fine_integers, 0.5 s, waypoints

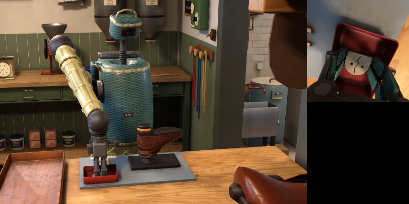R 853 -220 892, 0 0 -100, 100 -4 0, 64. Camera 2426 -344 1629, -94 21 -26, 22 98 0
85327,-22005,89193,22666,21728,5,6352

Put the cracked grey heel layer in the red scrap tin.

85325,-22011,93193,22700,21677,-31,6299
